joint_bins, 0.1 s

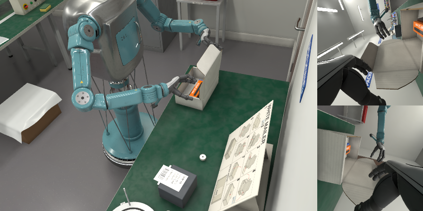R joints 32 52 -47 104 -61 15 50, 532 -150 956, 86 28 -42, -18 95 26, 78, tips 15 0 124, 21 93 126, 4 94 125. L joints 17 26 -10 97 -70 37 50, 565 164 995, 90 -32 -29, 13 84 -52, 78, tips 15 -1 125, 21 -93 125, 4 -94 125. Torso joints 339. Base. Camera 907 -1127 1880, -36 62 -69, 91 41 -10

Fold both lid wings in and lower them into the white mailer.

130 126 131 123 126 139 116 208 128 128 128 128 128 128 128 128 128 132 131 126 124 127 137 120 207 128 128 128 128 128 128 128 128 128 128 128 128 128
